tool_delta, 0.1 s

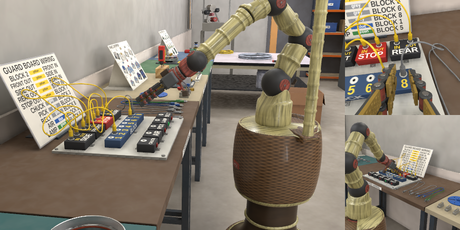R -120 356 1527, -78 60 15, 22 4 98, 24. Base. Camera 1322, 0 27 96, 100 -1 0

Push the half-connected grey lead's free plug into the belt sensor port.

R514499482499491503500
